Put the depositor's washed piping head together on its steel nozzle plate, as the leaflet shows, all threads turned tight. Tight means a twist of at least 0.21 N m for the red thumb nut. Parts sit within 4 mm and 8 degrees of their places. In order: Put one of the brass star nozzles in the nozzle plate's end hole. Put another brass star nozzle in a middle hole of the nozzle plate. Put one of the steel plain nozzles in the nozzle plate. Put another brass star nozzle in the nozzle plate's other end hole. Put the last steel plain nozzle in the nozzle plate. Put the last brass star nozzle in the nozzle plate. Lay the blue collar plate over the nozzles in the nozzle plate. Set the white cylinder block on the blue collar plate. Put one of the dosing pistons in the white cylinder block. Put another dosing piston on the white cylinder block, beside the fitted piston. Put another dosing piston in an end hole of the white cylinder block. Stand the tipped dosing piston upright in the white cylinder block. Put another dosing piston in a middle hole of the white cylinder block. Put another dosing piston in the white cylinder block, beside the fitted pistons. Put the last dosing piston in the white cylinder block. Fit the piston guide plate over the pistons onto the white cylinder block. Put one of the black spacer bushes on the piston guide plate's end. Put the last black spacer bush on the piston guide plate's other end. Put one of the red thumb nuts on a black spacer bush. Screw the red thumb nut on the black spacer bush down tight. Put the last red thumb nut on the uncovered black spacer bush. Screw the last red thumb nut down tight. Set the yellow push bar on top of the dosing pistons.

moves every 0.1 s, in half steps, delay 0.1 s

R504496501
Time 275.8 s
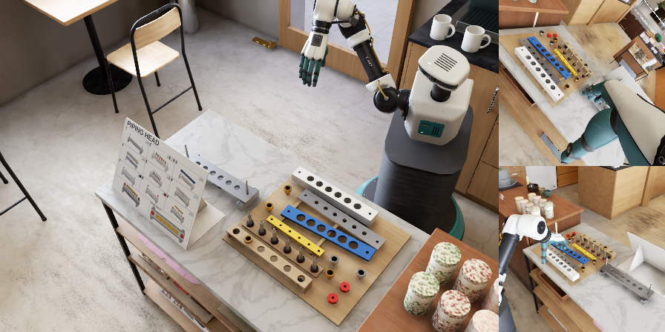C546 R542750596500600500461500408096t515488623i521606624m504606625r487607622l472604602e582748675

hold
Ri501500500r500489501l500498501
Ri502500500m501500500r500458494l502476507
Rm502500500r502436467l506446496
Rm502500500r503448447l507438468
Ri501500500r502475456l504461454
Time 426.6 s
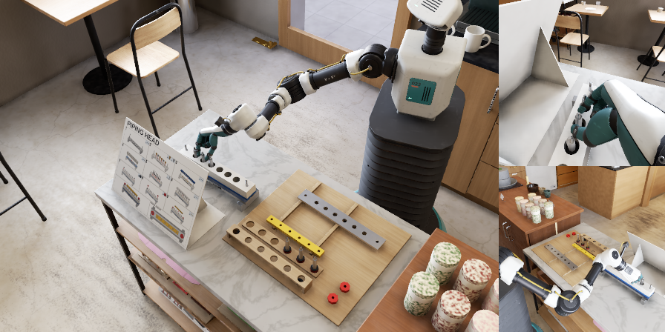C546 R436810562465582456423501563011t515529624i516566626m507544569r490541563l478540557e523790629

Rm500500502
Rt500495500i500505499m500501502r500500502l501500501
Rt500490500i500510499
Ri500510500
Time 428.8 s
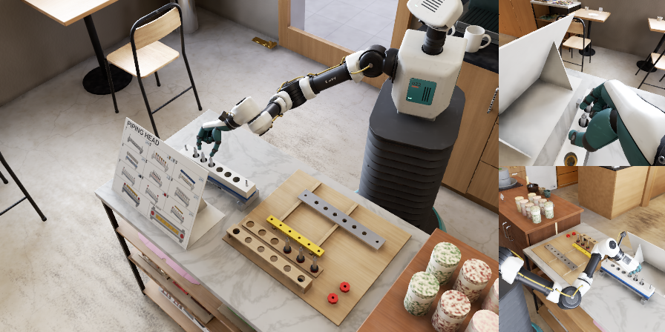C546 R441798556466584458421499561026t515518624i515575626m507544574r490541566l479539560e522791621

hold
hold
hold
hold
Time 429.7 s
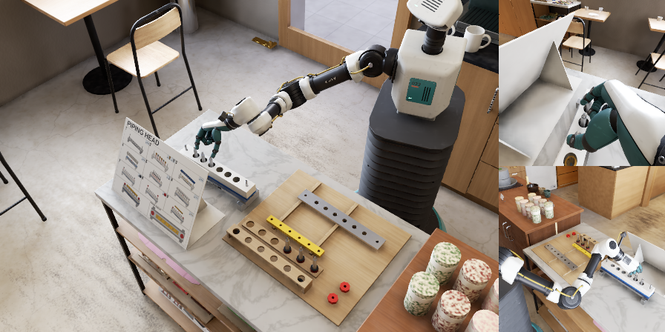C546 R440799557466584458421499561046t515507626i517590627m505548598r490541566l479539560e522791621

Ri505512497m502544517
Rt500493499m502524502
Rm501511499
Ri501501500m500507500
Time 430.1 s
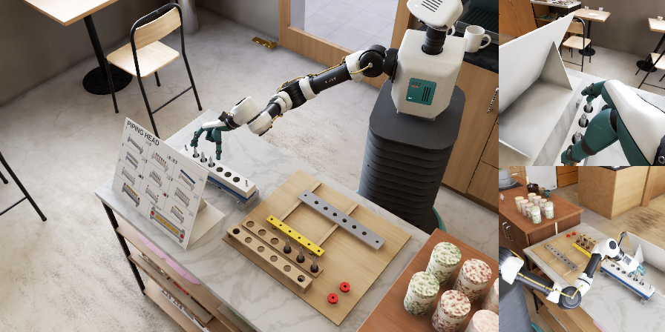C546 R440799557466584458421499561096t515487623i523606624m506601625r490541566l479539560e522791621

hold
R513494487503498499500t500512501i500483501m500487500
R532492464508494498500t500516501i500484501m500488500
R551494438514488500500t500515501i500487500m500488500
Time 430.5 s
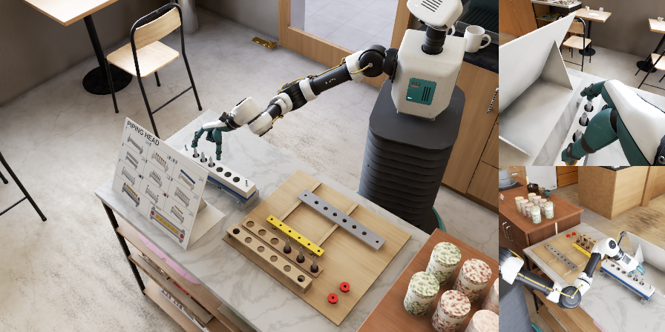C546 R442798555467585459420498560088t515494624i524596626m506599625r490541566l479539560e522792620

R565496420517484499500t500512500i500488500m500488500
R573500411519484496500t500513500i500487500m500488500
R574500410519484496500t500513500i500487500m500488500
R573502411519482496500t500511500i500488500m500488500
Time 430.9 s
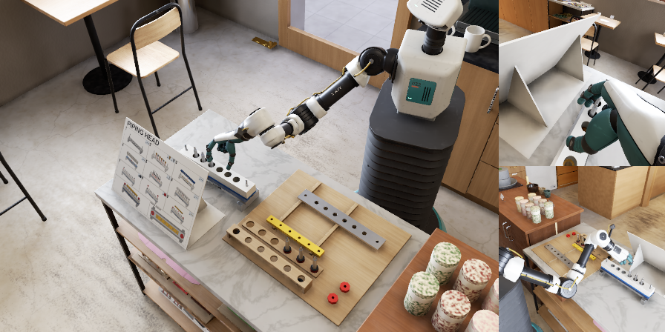C546 R455799538473590467414493551056t515511624i524580625m506585625r490541566l479539560e530802597

R570504412517482496500t500510500i500490500m500488500
R571506410518482495500t500509500i500495500m500489500
R572506413518482495500t500502500i500497500m500495500
R573506411516480494500t500503500m500496500
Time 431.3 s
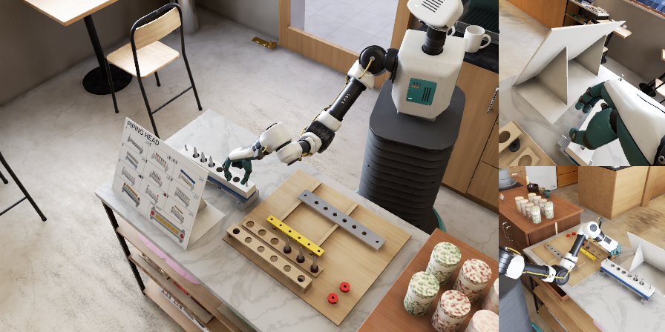C546 R470800520480595476408490538031t515523625i524570625m506571625r490541566l479539560e543804575

R573508411516482494500t500502499i500497499m500498499r500500499l500500499
R570510412516482494500t500502500i500499500m500499500r500499500l501500500
R570510412516480494500t500504500i500498500m500498500r500500499l500500499
R570512412514480492500t500499500i500502500m500501500r500500501l500501500
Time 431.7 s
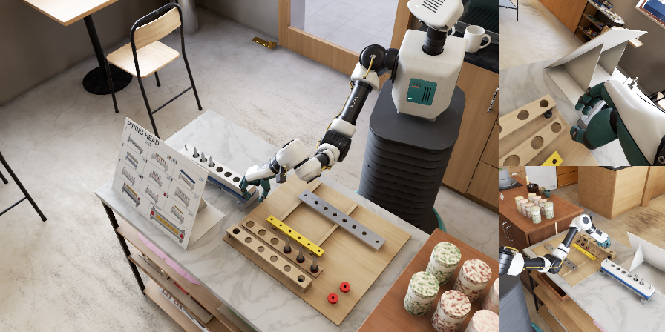C546 R485803501487598486403491524027t515525624i524568625m506568625r490540566l479539559e556801558

R573512411514480490500t500499500i500501500m501500500
R572514413514482490500t500499500m500501500l500500501
R569514414513482491500
R563518424511484493500r500500499
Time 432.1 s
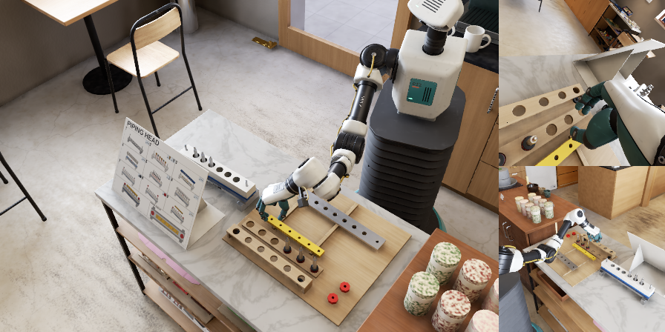C546 R500807483495600495401496510028t515525624i524569625m506568625r490540567l478539560e566792547

R549524441509486494500
R530524467505492496500
hold
R506500499
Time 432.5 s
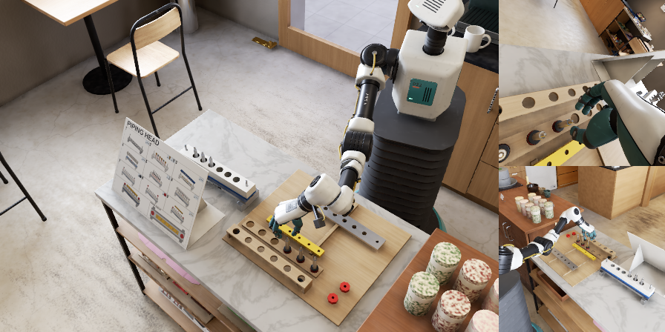C546 R508812472499600501400499501028t515525624i524569625m506569625r490540566l478539560e571784540

hold
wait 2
R502496501
R499496502
hold
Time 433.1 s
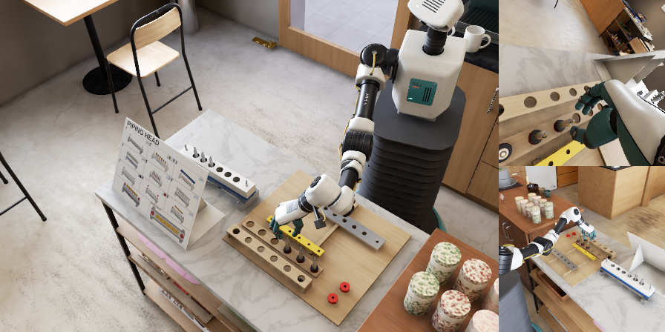C546 R508812472499600501400499501028t515525624i524569625m506569625r490540566l478539560e571784540

hold
hold
R504512500498498499500
R506528502
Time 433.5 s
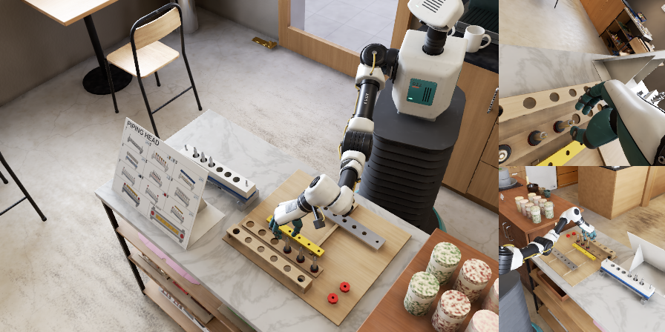C546 R508812472499600501400499501028t515525624i524569625m506569625r490540566l478539560e571784540

R505538503
R502532501t500505500i500496500m500495500
R502524501
R503516502i500496500m500495500
